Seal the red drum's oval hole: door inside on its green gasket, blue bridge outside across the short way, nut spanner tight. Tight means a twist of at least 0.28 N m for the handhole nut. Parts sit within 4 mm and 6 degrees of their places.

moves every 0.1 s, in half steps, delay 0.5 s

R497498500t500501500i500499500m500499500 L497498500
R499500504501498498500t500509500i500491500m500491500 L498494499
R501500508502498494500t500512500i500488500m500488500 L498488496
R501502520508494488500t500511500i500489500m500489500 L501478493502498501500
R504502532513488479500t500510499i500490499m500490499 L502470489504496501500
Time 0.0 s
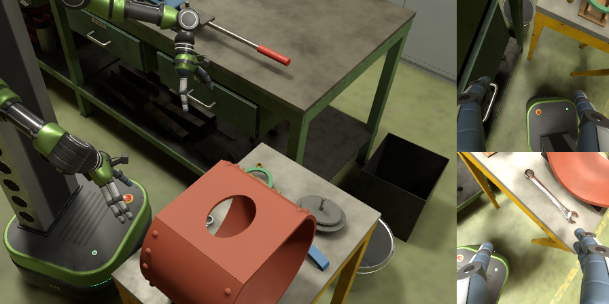C547 R431762460547587484511477403126t500425646i512574647m488574647e340679496 L474762567527594477455491411126t500575645i512426647m488426647e387680592

R506502545516484472500t500511500i500489500m500489500 L505458485504494501500
R509500558519480466500t500511500i500489500m500489500 L507448480506494502500
R509496566520480462500t500512500i500488500m500488500 L511438475506492502500
R508492573521478460500t500511500i500489500m500489500 L516432472507492504500
R509488576521478460500t500504500i500497500m500497500 L522428469508490507500
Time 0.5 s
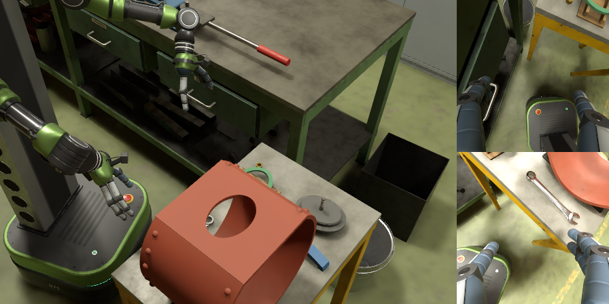C547 R432762462550585487512479403106t500437646i512561647m488561647e339679497 L474760566527594478456491411126t500575645i512426647m488426647e386680592

R506484579521478460500t500515498i500489499m500489499 L526424467508492507500
R503480579521478460500t500503500i500498500m500498500 L530424465506492508500
R500476579521478460500t500514498i500488499m500488499 L536426465506492508500
R496470578520480459500t500495500i500502500m500502500 L540428466506492511500
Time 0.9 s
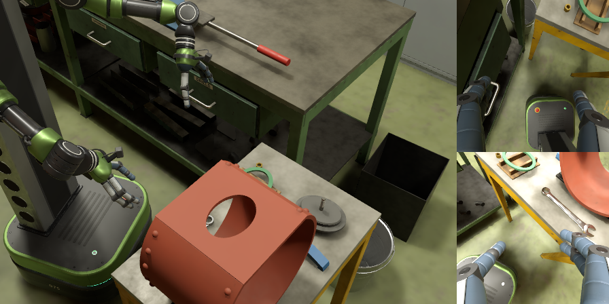C547 R434762472566575502519486403080t500451646i512548647m488548647e338678498 L476751563526595482459494409126t500575645i512426647m488426647e385680592

R493466579520480459500t500495500 L543430466506494511500
R487462576520482459500 L546430468505494512500
R483460575521482457500 L547432467505494512500
R477456573519482456500 L550434469507494514500
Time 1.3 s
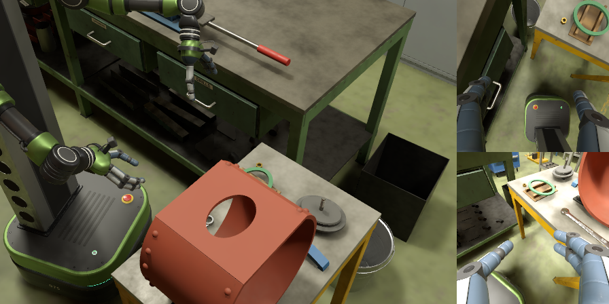C547 R435759485580557520529493405062t500461645i512540646m488540646e337678498 L480739557523597487464496407126t500575645i512426647m488426647e390680592

R471454570519484456500 L550436466507494514500
R465452568519484456500 L550438466507494514500
R458452564519486456500 L551438465505494512500
R452450559518488455500 L550442466505496512500
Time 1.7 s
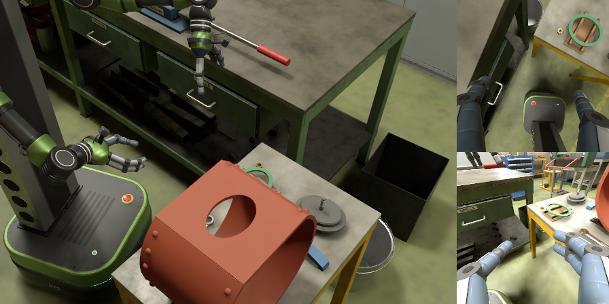C547 R434753498587535534538496408066t500457645i512541646m488541646e335678498 L488728552517598492468497405126t500575645i512426647m488426647e401679589

R446450557518490455500 L547444470504496511500
R440450551519490456500 L541452474505496510500
R435452547521492454500 L532460478503496508500
R432454542521492454500 L526470482
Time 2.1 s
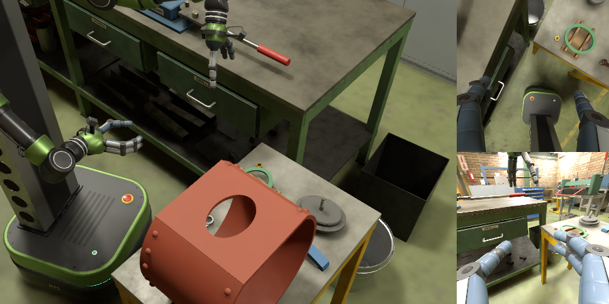C547 R430745510589509545545496411067t500457645i512541646m488541646e334678497 L496718547509599496472499404126t500575645i512426647m488426647e415676585

R431456538519494453500 L519476487502498504500
R432460533519494456500 L512484492
R436464529517494459500
R446472522513494466500
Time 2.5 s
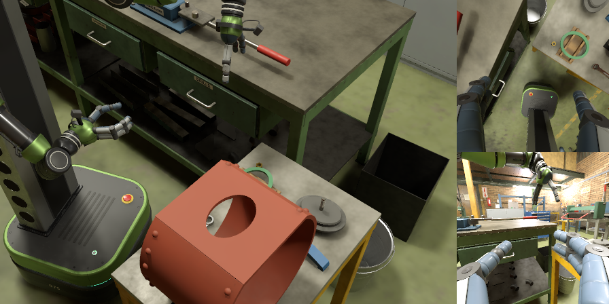C547 R421736519585481549549493413067t500457645i512542646m488542646e332677495 L504709542503600499474499403126t500575645i512426647m488426647e427672581

R460480516511496475500
R475488510506498484500
R488494505
hold
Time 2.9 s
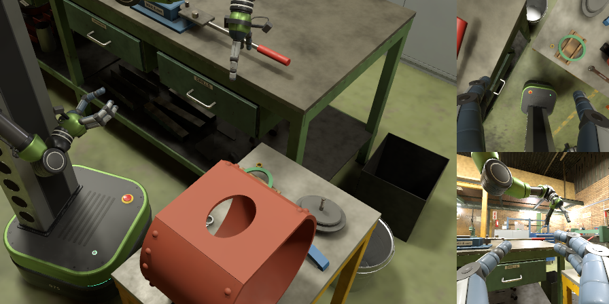C547 R409728525575455548549491414067t500457645i512542646m488542646e332678490 L508706540500600500475500403126t500575645i512426647m488426647e431669580

hold
hold
hold
hold
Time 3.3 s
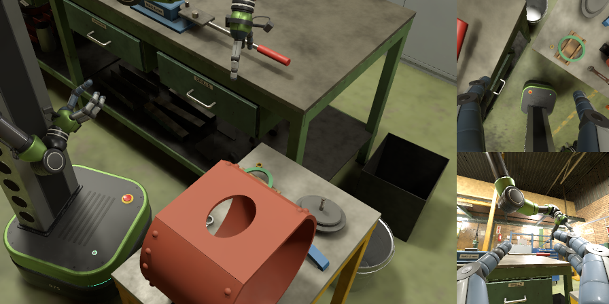C547 R403725527568442546550489414067t500457645i512542646m488542646e334678488 L508705540500600500475500403126t500575645i512426647m488426647e431669580

R496498502 L496496502
hold
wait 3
R499500502 B503501497
B511503490
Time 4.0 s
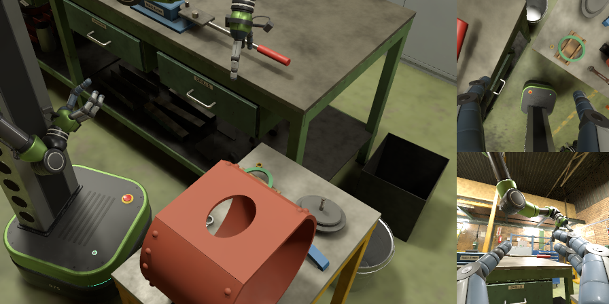C547 R403724528567442546550489414067t500457645i512542646m488542646e334678488 L508705540500600500475500403126t500575645i512426647m488426647e431669580

B522506481
B532509472
B541512464
B549513457
B555514452
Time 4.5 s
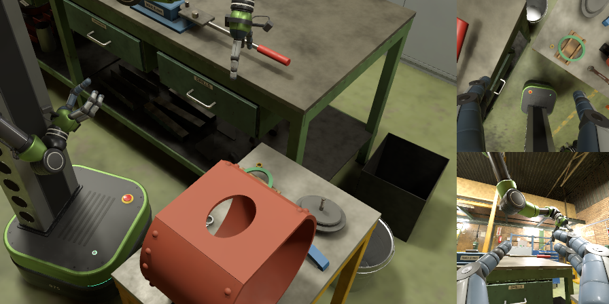C547 R403724527567442546549489414067t500457645i512542646m488542646e335678488 L508705539501600500475500403126t500575645i512426647m488426647e433669579

B558515449
B558515449
B556514450
B552513454
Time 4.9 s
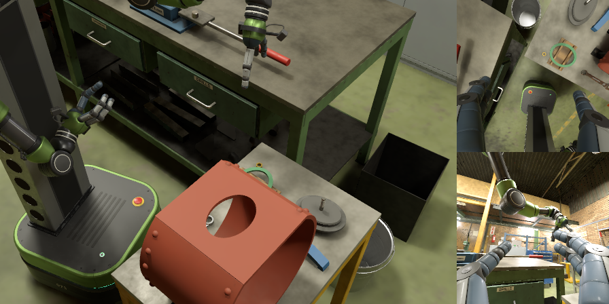C547 R416724522571442540541489410067t500457645i512542646m488542646e346678488 L521705524501600500466500406126t500575645i512426647m488426647e453669569

B546512459
L494496500500500500500 B538510466
B528508474
L493496502 B518506484
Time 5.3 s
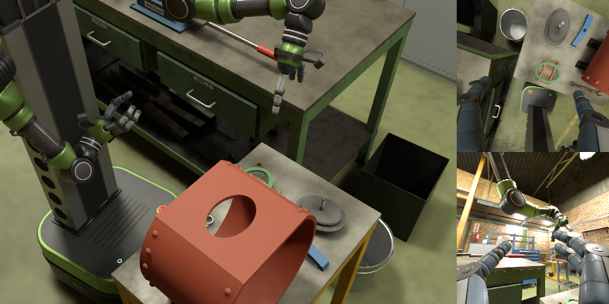C547 R437725510576442529528489405067t500457645i512542646m488542646e363678487 L542705497500600500453500412126t500575645i512426647m488426647e480669552

hold
hold
hold
hold
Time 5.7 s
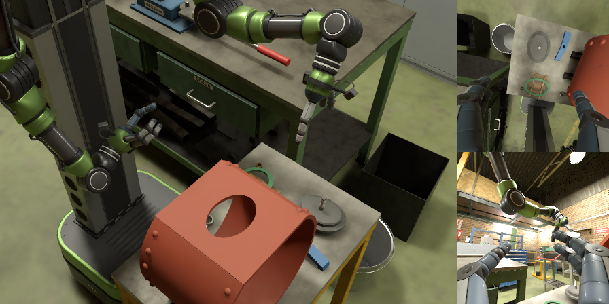C547 R451725499579442520517489402067t500457645i512542646m488542646e373678485 L554706474500600500443500418126t500575645i512426647m488426647e496670537

hold
hold
hold
hold
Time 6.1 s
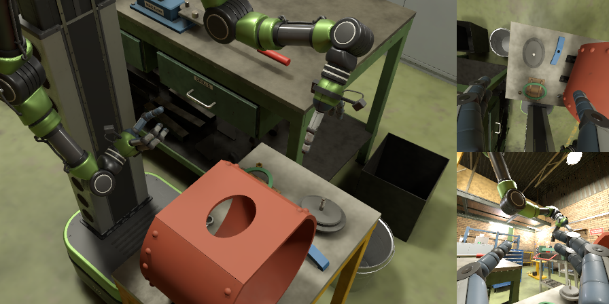C547 R453725497579442519515489402067t500457645i512542646m488542646e375678485 L555705470500600500442500419126t500575645i512426647m488426647e498670535

hold
hold
hold
hold
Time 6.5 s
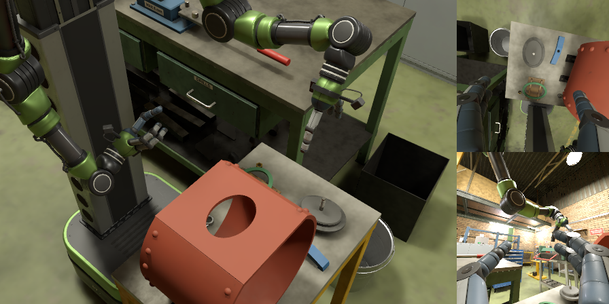C547 R453725497579442519515489402067t500457645i512542646m488542646e375678485 L555705470500600500442500419126t500575645i512426647m488426647e499669535

hold
R499504502 L499502502
R499512502e500514500 L499512502e500514500
R497528503e500528500 L497526503e500528500
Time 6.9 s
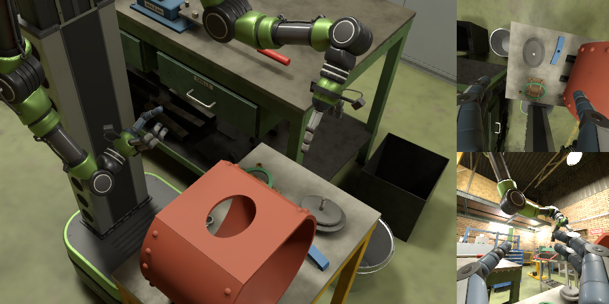C547 R453724497579442519515489402067t500457645i512542646m488542646e375678485 L555705470500600500442500419126t500575645i512426647m488426647e498669535

R499544502e500544500 L497544503e500544500
R499558502e510554495 L499556502e500552500
R500564500e515558495 L499564502e500556500
R499564502e512558495 L499564502e500556500
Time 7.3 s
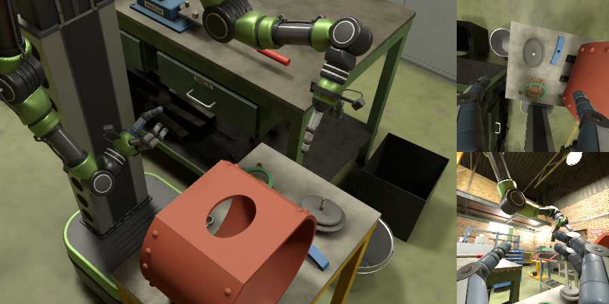C547 R453725497579442519515489402067t500457645i512542646m488542646e375679484 L555705470500600500442500419126t500575645i512426647m488426647e498670535

R499560502e507556498 L497558500e500556500
R499556502e503556500 L497554500e500554500
R497554500e500554500 L497552500e501554498
R497552500e499554502 L499552502e501554498
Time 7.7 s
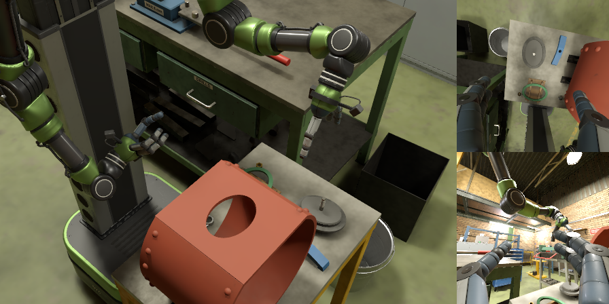C547 R453732497579442519515489402067t500457645i512542646m488542646e377687484 L555713470500600500442500419126t500575645i512426647m488426647e498678535

R499550502e496554502 L499550502e501554498
R499552502e497554500 L499552502e501554498
R499554502e500554500 L499552502e501554498
R499554502e500554500 L499552502e501554498
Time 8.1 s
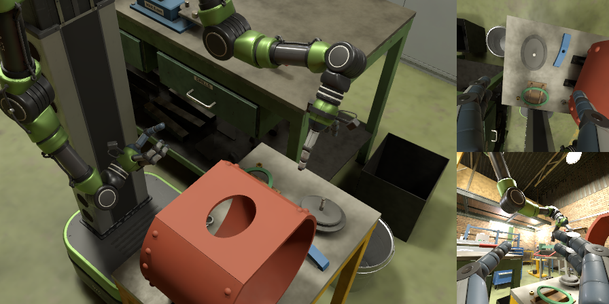C547 R453742497579442519515489402067t500457645i512542646m488542646e377696484 L555723470500600500442500419126t500575645i512426647m488426647e498687536

R499550502e496554502 L499550502e501554498
R500542500e486552507 L499542502e503552497
R499530502e483540507 L499528502e503542497
hold
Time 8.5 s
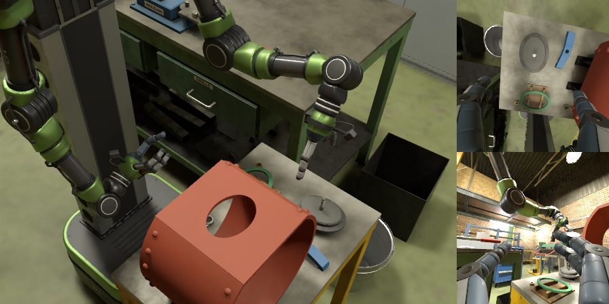C547 R453751497579442519515489402067t500457645i512542646m488542646e377705484 L555732470500600500442500419126t500575645i512426647m488426647e498696536

hold
hold
hold
L501510498
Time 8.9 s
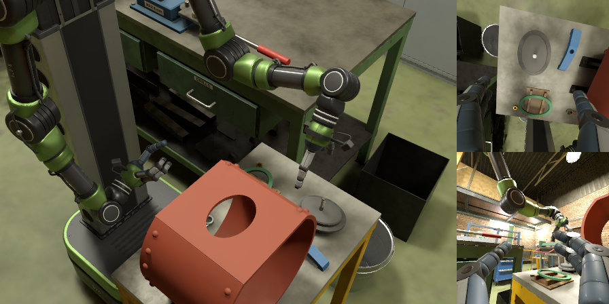C547 R453759497579442519515489402067t500457645i512542646m488542646e375714484 L555740470500600500442500419126t500575645i512426647m488426647e498705535

L505522494
L512544489500498500500
L520566483
L528588477500496500500
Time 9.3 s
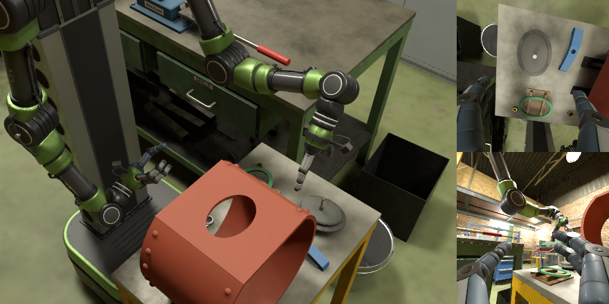C547 R453761497579442519515489402067t500457645i512542646m488542646e375715485 L555741470500600500442500419126t500575645i512426647m488426647e498706535

L533600473500494500500
L532602475
L530592478500496497500
L522570484
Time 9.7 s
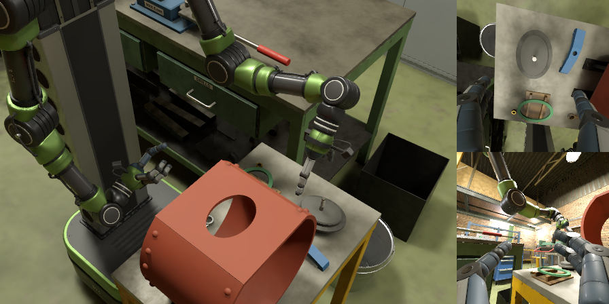C547 R453761497579442519515489402067t500457645i512542646m488542646e375715485 L557747469500600500442500418126t500575645i512426647m488426647e499705535

L513546490498498499500
L507524495498498499500
hold
hold
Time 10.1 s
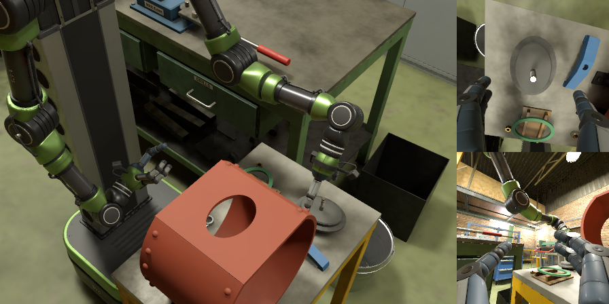C547 R453761497579442519515489402067t500457645i512542646m488542646e375715485 L563764464499600501444500417126t500575645i512426647m488426647e504701531

hold
hold
L499510502
L500522500
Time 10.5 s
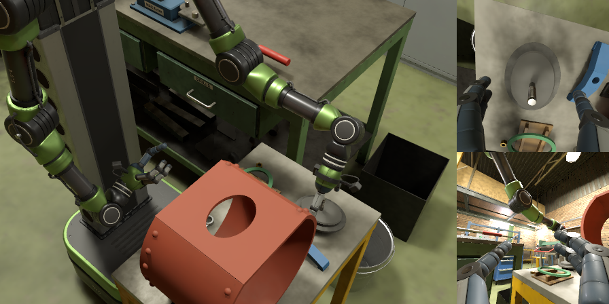C547 R453761497579442519515489402067t500457645i512542646m488542646e375715485 L565770463500600500445500416126t500575645i512426647m488426647e507699529

L500538500
L500546500498498499500
L500546500
L499542502
L499534502
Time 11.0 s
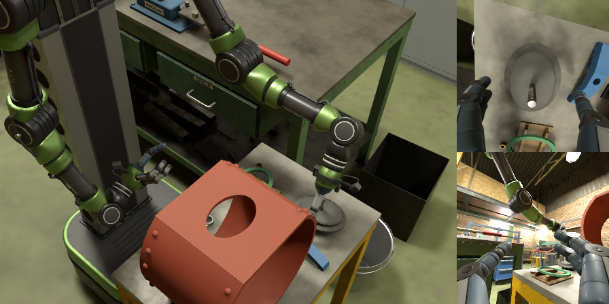C547 R453761497579442519515489402067t500457645i512542646m488542646e375715485 L565772463500600500445500416126t500575645i512426647m488426647e507699529

L499528502
L500518500
hold
hold
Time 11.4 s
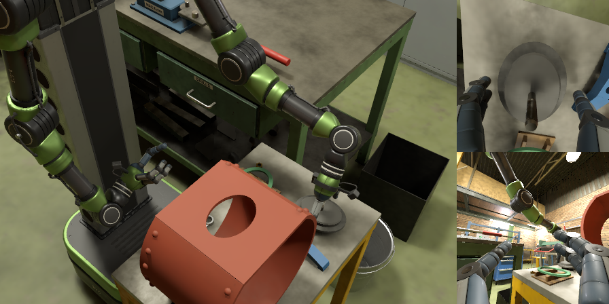C547 R453761497579442519515489402067t500457645i512542646m488542646e375715485 L565779463500600500446500416126t500575645i512426647m488426647e509698528

hold
hold
Lt500495500i500505500m500505500
hold
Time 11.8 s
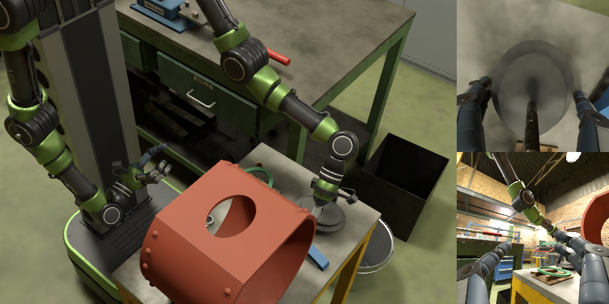C547 R453761497579442519515489402067t500457645i512542646m488542646e375715485 L565783463500600500446500416126t500575645i512426647m488426647e510696527

Lt500495500i500505500m500505500
Lt500496500i500504500m500504500
Lt500495500i500505500m500505500
hold
Lt500496500i500504500m500504500
Lt500496500i500504500m500504500
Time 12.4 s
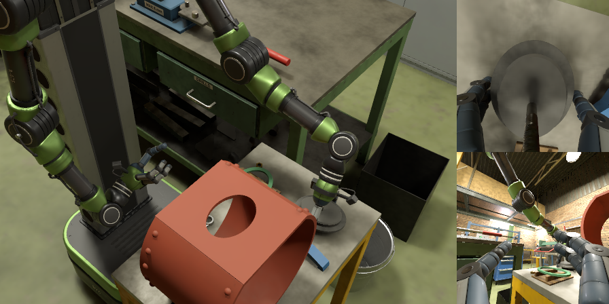C547 R453761497579442519515489402067t500457645i512542646m488542646e375715485 L565783463500600500446500416121t500570646i512432647m488432647e510696527

Lt500500499i500499500m500499500
Lt500489502i500508502m500508502
Lt500476503i500518503m500518503
Lt500466501i500526502m500527502
Lt500468501i500525502
Lt500468500i500527501m500527501
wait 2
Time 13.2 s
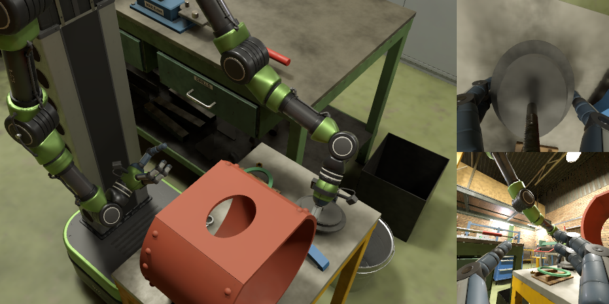C547 R453761497579442519515489402067t500457645i512542646m488542646e375715485 L565783463500600500446500416111t500564645i512437647m488436647e510696527

L499496502
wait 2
L499492502
L499488502
L499480502
L496470505
L495454506
L489436509
L479432519498502499500
